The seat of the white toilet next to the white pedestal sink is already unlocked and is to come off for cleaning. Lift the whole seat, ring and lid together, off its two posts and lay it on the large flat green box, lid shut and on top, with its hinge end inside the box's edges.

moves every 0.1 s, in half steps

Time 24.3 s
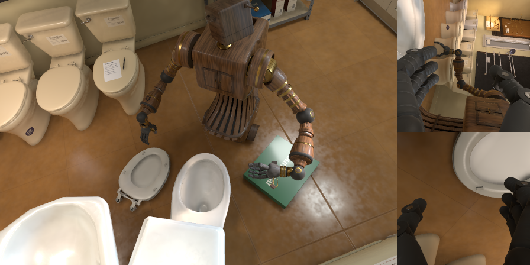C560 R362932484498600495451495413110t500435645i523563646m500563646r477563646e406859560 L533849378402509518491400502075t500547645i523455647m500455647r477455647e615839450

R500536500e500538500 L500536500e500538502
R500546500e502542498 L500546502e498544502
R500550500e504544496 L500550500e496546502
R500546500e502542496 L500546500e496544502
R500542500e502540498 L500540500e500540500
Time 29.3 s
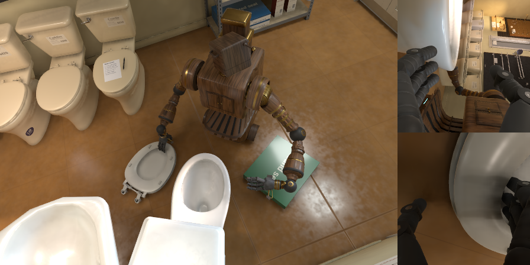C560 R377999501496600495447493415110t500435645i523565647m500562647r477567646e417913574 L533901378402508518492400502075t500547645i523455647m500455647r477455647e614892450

R543504547502504498500i500492501r500486502
R543504547502504498500i500492501r500486502
R541504545502504498500
R536504540502504498500r500487502
R530504534504504498500m500501500
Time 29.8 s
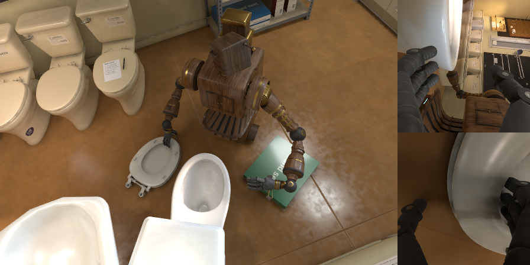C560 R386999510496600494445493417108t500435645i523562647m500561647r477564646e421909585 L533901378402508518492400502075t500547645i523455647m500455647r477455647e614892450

R522504523r500487502
Rm500502500
Rr500486502
Ri500495501
Rm500503499
R498500500
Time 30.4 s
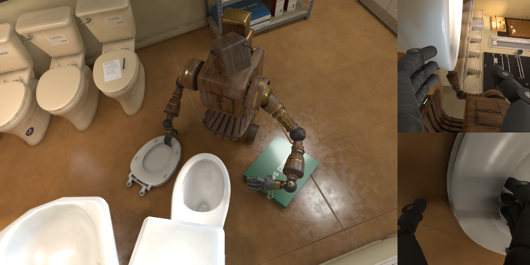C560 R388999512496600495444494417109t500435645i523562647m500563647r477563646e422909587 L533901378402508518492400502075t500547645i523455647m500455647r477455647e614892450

R491494489
R489478487i500497501r500488502
R491458487i500501500m500499500r500493501
R488444483i500504499r500497501
R483440474500502500500i500505499r500506499
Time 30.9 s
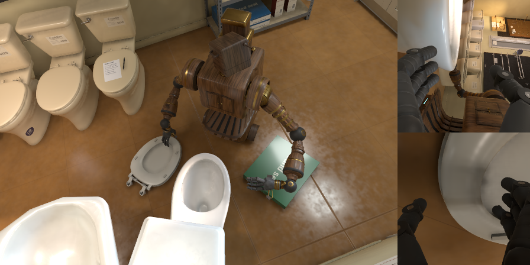C560 R385992508497600496444495417110t500435645i523560647m500563646r477552648e417907586 L533901378402508518492400502075t500547645i523455647m500455647r477455647e614892450

R484454466500514500500r500510498
R490474461500526502500r500510498
R497486451498534504500
R502490446498536504500
R502494446500536504500
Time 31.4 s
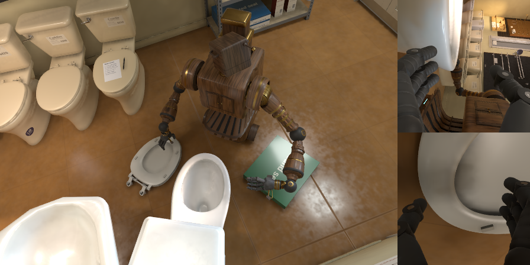C560 R383986497494600496426493433110t500436645i523563647m500563646r477562647e417912577 L533901378402508518492400502075t500547645i523455647m500455647r477455647e614892450

R502494446500536504500
R500494446499536506500
R500494448499536506500
R500496448500536504500
R500496448500536504500
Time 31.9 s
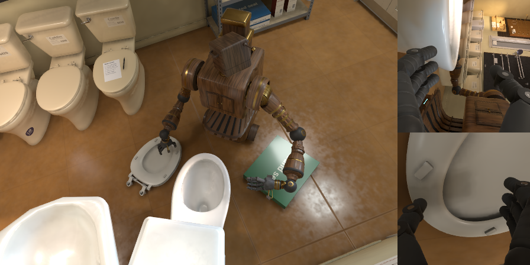C560 R383985480488599499406489467110t500436645i523563647m500563646r477563646e424920560 L533901378402509518492400502075t500547645i523455647m500455647r477455647e614892450

R500498448500536504500
R500498450500536504500
R500500450499536506500
R500504448499536506500
R500504448500536504500
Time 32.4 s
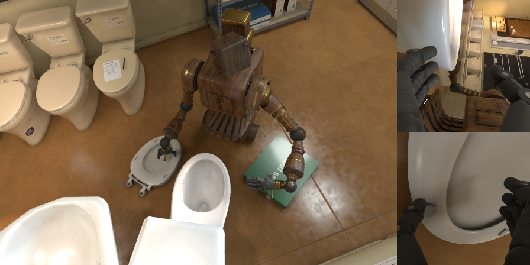C560 R383985467485599503401485498110t500436645i523563647m500563646r477563646e430923542 L533901378402509518492400502075t500547645i523455647m500455647r477455647e614892450

R500504450500534504500
R500506450499534506500
R500508448497536506500
R500508448498536504500
R500508450500534504500
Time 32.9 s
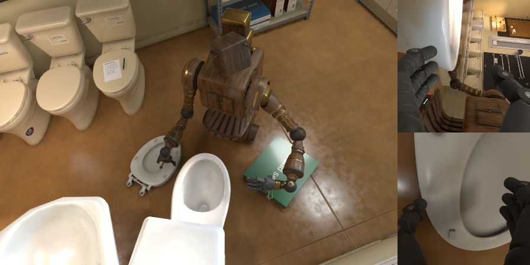C560 R382987453483598508407481532110t500436645i523563647m500563646r477563646e432922524 L533901378402509518492400502075t500547645i523455647m500455647r477455647e614892450

R499508456500532504500
R500508462498528504500
R499508470498522504500
R499506476500516502500
R500502484500510500500
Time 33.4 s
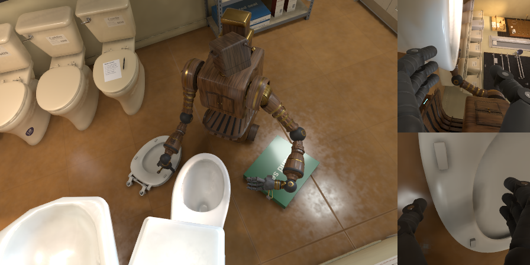C560 R382989442483598512419479554110t500436645i523563647m500563646r477563646e431918511 L533901378402509518492400502075t500547645i523455647m500455647r477455647e614892450

hold
hold
R504506498
R507514495
R506522497
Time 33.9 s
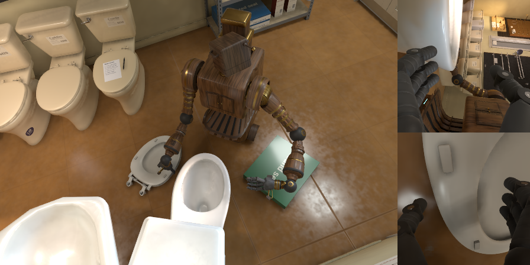C560 R383992441483598512419479555110t500436645i523563647m500563646r477563646e431917509 L533901378402508518492400502075t500547645i523455647m500455647r477455647e614892450

R502528498
R500532500
R500530500
R500528500
R500524500
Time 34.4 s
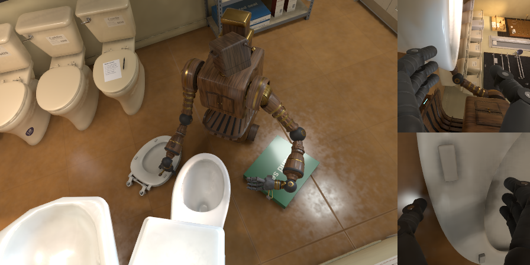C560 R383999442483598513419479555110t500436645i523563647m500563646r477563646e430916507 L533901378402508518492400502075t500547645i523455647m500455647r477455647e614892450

R500518502
R498510502
R496506502
R496506502
R496504502
